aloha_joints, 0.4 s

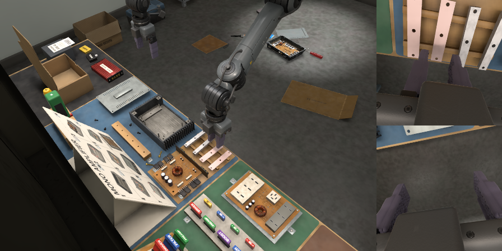R joints -53 12 -12 124 8 -70 9, 109 -220 172, 0 0 -100, 0 -100 0, 94. L joints -33 -2 4 98 -1 -64 -5, 190 261 66, 0 0 -100, -2 -100 0, 31. Torso joints 767. Base. Camera 645 706 868, -40 -53 -75, -74 66 -7
[-0.583, -0.043, 0.075, 1.706, -0.014, -1.125, -0.091, 0.33, -0.921, 0.208, -0.210, 2.157, 0.137, -1.216, 0.163, 1.00, 0.767, 0.000, 0.000, 0.000]

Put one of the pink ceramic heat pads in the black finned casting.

[-0.551, -0.039, 0.072, 1.662, -0.010, -1.112, -0.090, 0.33, -0.920, 0.208, -0.209, 2.158, 0.137, -1.216, 0.163, 1.00, 0.767, 0.000, 0.000, 0.000]
